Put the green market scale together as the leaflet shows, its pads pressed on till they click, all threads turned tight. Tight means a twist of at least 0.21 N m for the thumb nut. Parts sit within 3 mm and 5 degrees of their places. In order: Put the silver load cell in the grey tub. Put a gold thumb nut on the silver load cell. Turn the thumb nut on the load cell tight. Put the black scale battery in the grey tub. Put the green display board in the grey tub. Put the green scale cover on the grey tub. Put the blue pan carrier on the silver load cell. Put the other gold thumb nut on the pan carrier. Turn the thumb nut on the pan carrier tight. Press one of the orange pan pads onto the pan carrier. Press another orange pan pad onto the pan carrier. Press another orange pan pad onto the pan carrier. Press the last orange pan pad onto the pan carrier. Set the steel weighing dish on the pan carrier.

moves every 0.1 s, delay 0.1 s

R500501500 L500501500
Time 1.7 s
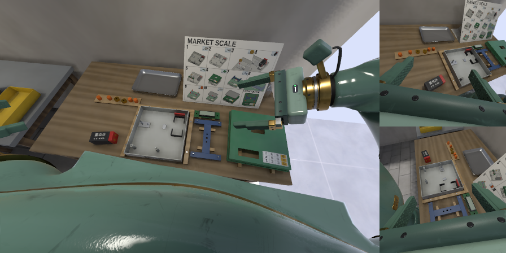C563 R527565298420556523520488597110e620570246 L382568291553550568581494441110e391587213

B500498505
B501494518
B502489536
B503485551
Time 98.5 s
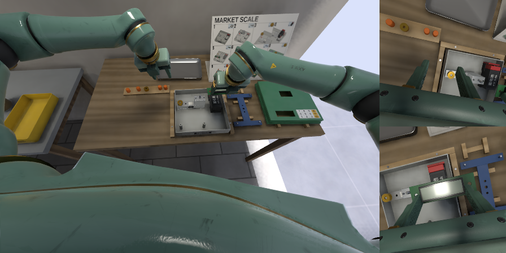C563 R531603344497592538600500508083e595548287 L468594354509594532599489504054e396534309

R461505461e476485515
R462508462e473487515
R464514464e469490514
R468520468e467492512
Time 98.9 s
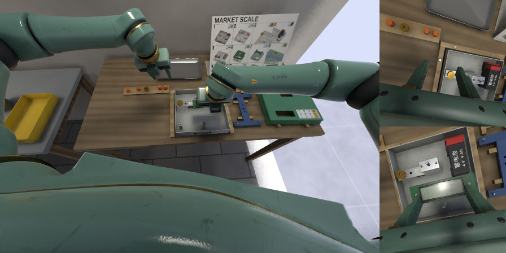C563 R515605327498593538600500508083e585542292 L468594354509594532599489504054e396534309

R476524477e472498509
R485526485e481503505
R494521493e489504502
R498513497e497504500
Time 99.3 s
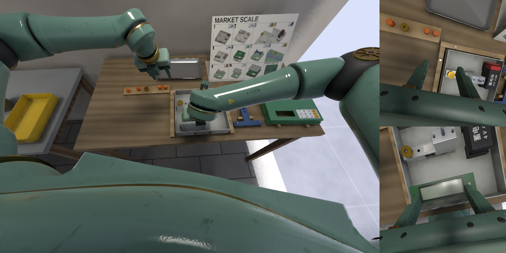C563 R503615315498593537600499507083e573541296 L468595354509594532599489504054e396534309

R500507498e499503500
R500503499
hold
hold
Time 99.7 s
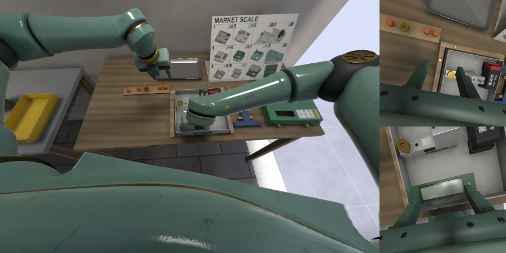C563 R503619315497593537600500508083e572543296 L468595354509594532599489504054e396534309

hold
R499501499
R497502498
R496502497
R496502497
R496502497
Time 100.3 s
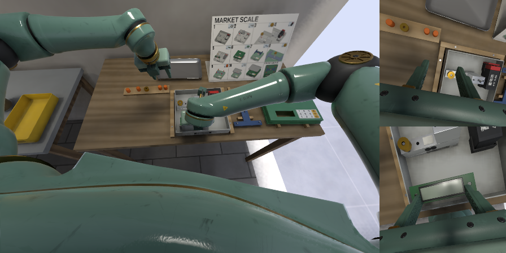C563 R502619314498593537600500508083e571543297 L468595354509594532599489504054e396534309

R495502497
R495502497
R496502498
R498503499
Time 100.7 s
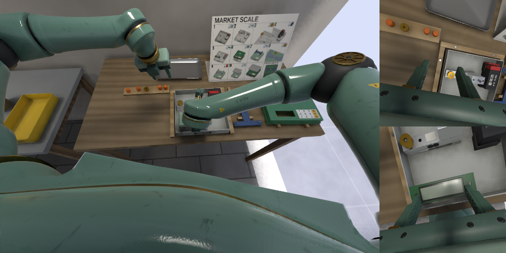C563 R500620313498593537600500508083e569544297 L468595354509594532599489504054e396534309

R499504499
R500505499
R500505499
R500505499
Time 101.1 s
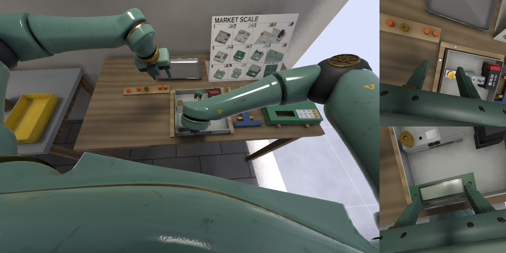C563 R499621313497593537600500508083e568545297 L468595354509594532599489504054e396534309

R500505499
R500505500
R500504500e497496501
R500504500e496493502
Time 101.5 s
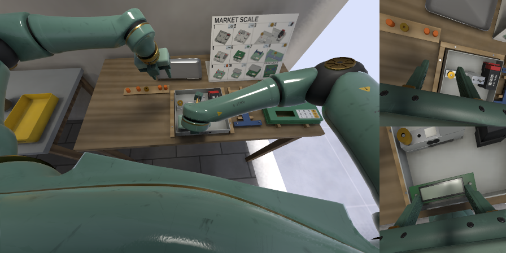C563 R499623313497593537600500508083e568546296 L468595354509594532599489504054e396534309

R500504500e496494502
R500504500
R500500500e501502499
hold
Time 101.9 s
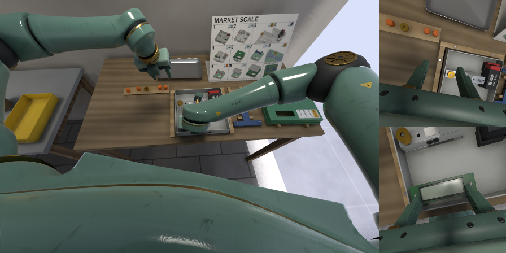C563 R499624313498593538600500507083e567543297 L468594354509594532599489504054e396534309

hold
hold
hold
hold
R500501500501500500510
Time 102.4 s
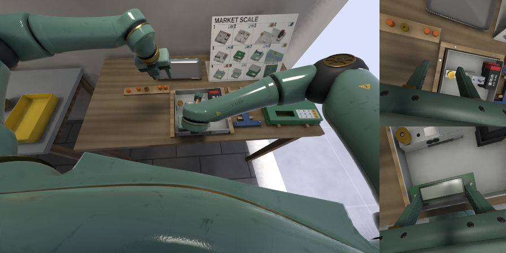C563 R499624313498593537600500507083e567544297 L468595354509594532599489504054e396534309

R500501499501500500507
R500501499
hold
R500498499 L500498500
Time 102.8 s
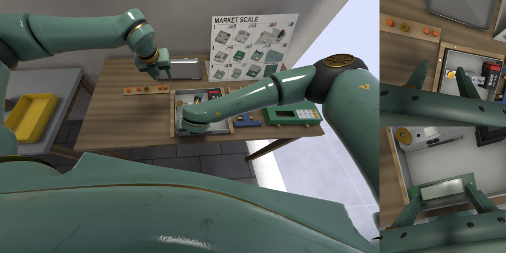C563 R499624313498593538600499507090e567545297 L468595354509594532599489504054e396534309

R500494497 L500494499
R502487494499498500500 L500485499
R506478491499495499500 L500475499
R516473489498492498500 L500469499
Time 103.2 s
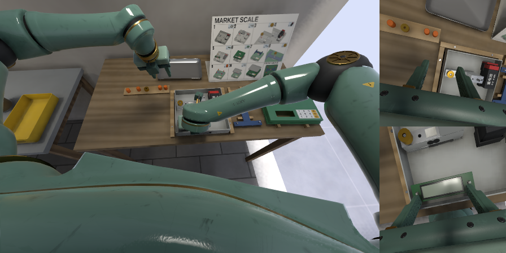C563 R500621312497593537600499508090e568542297 L468592354509594532599489504054e396533309

R530473490497487497500 L500467499501500500500
R543478494496484497460 L500472500
R550485497496483496460 L501481500
R554492500496483495460 L501490499
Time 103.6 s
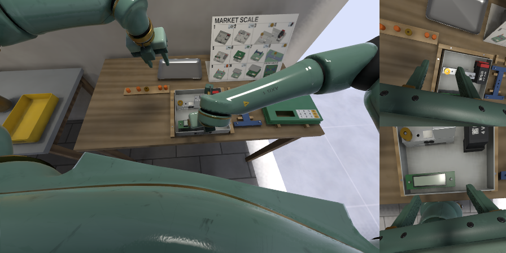C563 R511610308494594533597497526086e582532295 L468578354509594533599489504054e395527308

R555497502496482495485
R556500503497482495500e545482469
R556501504497483495500e541483467 L500501500
R555500504498483494500
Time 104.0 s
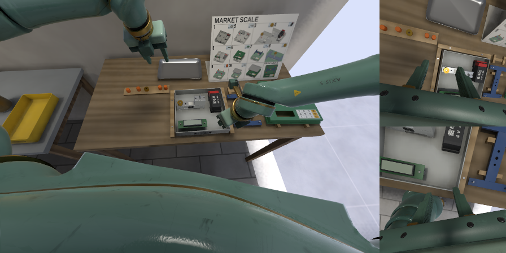C563 R534607309493596527586492550040e603524283 L468576354509594533599489504054e395525308

R555500505498483494500
R556501504498482494500e529494465
R556501505499482494500e529507462
R555501505499482494500e528514461
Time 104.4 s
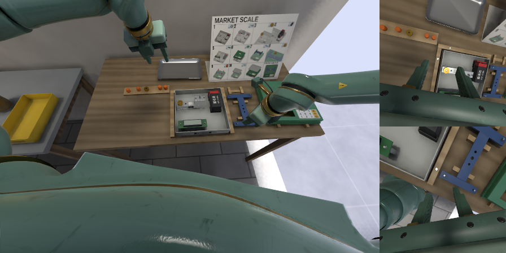C563 R558607311494597523570488570040e617520268 L468576354509594533599489504054e395525308

R556501504500482494500e523512462
R556502504500482494500e517510467
R556501506501482493500e514508469
R555503506501482493500e510507475
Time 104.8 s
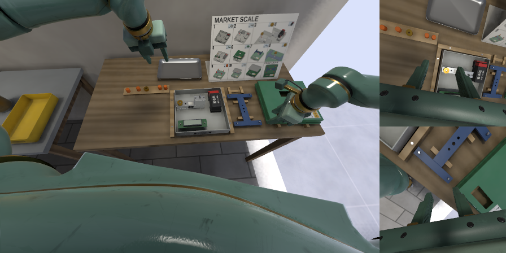C563 R578607313495598522551484584040e627525252 L468575354509594533599489504054e395525308

R555505506501482494500e508509478
R553508507501482494500
R551514508502482494500
R542519509502484495500
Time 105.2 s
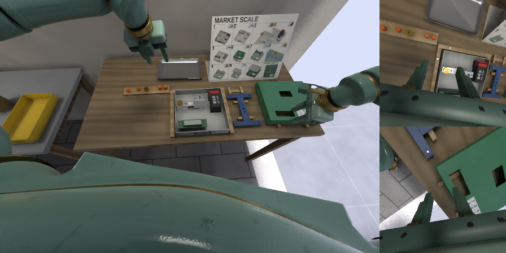C563 R602609316498597522526479594040e631528242 L468576354509594533599489504054e395525308

R529523509502486496500
R516522508502489497500
R507517505502493498500
R501510503
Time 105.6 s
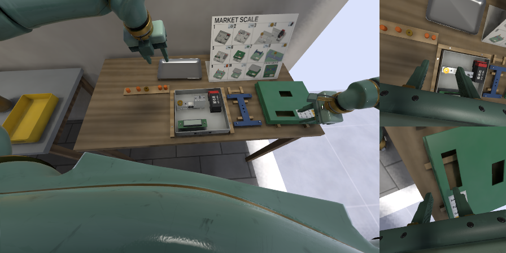C563 R618618321499597525501475597040e631532244 L468576354509594533599489504054e395525308

R499504501500499499500
hold
hold
hold
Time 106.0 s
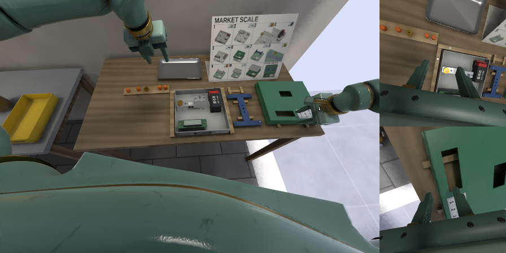C563 R618620322499597525498475597040e630533245 L468576354509594533599489504054e395525308

hold
R500503501
R500507502501500500500
R501512503
R501516504
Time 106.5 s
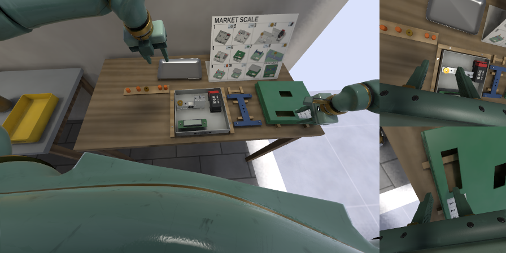C563 R618621322499597525498475597040e630533246 L468576354509594533599489504054e395525308

R500516504
R500513504
R500509502
R500507501
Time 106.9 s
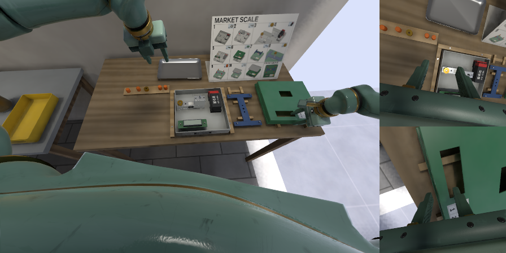C563 R618627324499597526498474597040e629536249 L468576354509594533599489504054e395525308

hold
hold
hold
R500500500500501500460
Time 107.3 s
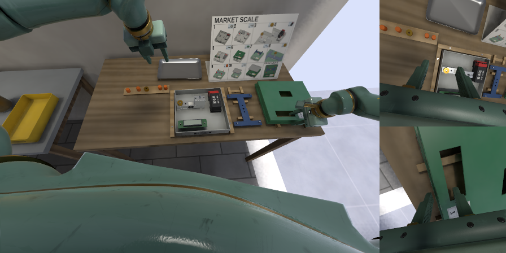C563 R618629324499597526498474597040e628537250 L468576354509594533599489504054e395525308

hold
hold
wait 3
R500496499
R500490499
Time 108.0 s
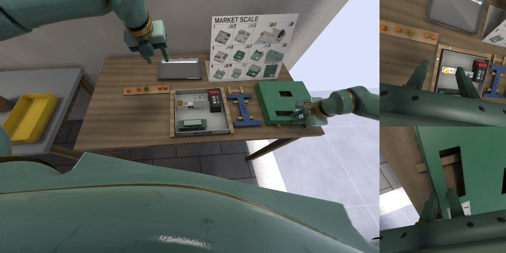C563 R618629324499597526499474597022e628537250 L468576354509594533599489504054e395525308

R499479500
R497469500
R493460500502499500500
R488457499
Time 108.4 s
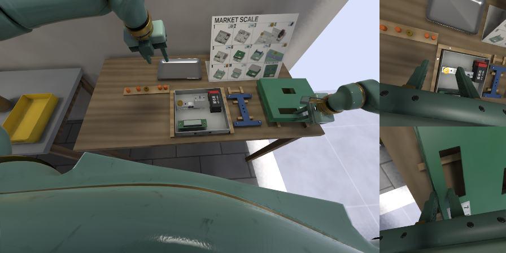C563 R618621324499597525499475597022e629533247 L468576354509594533599489504054e395525308

R480459498
R473464498501499499500e501485495
R465471497e499486501
R459478496501499500500e498489504
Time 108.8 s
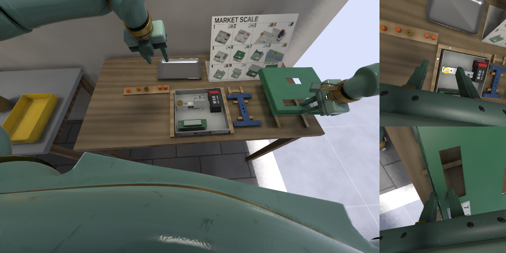C563 R610604323499597526498474597022e631527244 L468576354509594533599489504054e395525308

R456485496e496492510
R455491496e495493513
R453496495501498501500e493495517
R453498495
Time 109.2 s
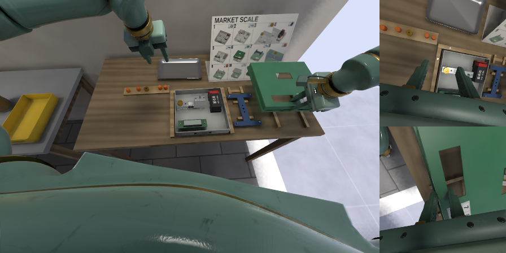C563 R595598321500597526497474597022e629523248 L468576354509594533599489504054e395525308

R454499495
R454500495502499500500
R453500495502498500500
R453500495
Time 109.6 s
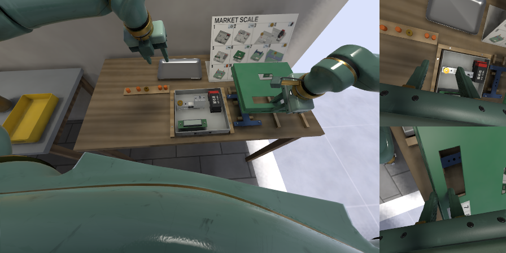C563 R575597319499597526496474597022e624522258 L468576354509594533599489504054e395525308

R453499495
R454500495
R454500495501498501500e473497530
R453500495
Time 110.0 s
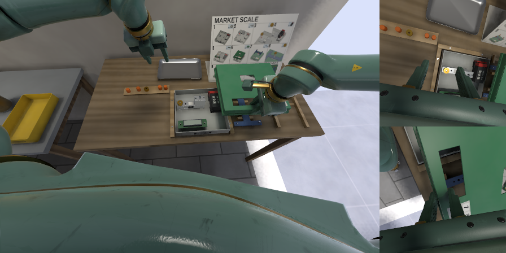C563 R553597317499597526495474596022e615521271 L468576354509594533599489504054e395525308

R453500495
R454501494502499500500
R454504495
R455507495
